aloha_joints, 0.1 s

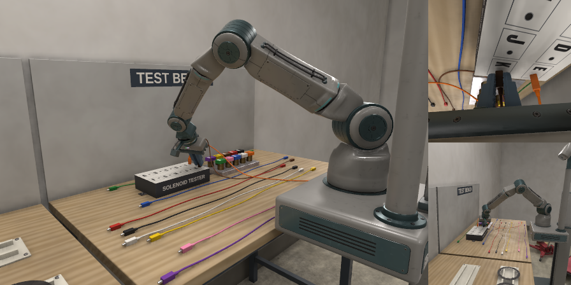R joints -45 53 -39 94 -7 39 96, 627 59 78, 20 -53 -83, 94 34 1, 11. Torso joints 560. Base. Camera -201 786 377, 70 -69 -20, -70 -71 -1
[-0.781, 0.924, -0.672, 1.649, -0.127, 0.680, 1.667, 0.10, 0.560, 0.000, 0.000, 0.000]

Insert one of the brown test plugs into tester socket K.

[-0.778, 0.926, -0.668, 1.645, -0.125, 0.687, 1.662, 0.19, 0.561, 0.000, 0.000, 0.000]
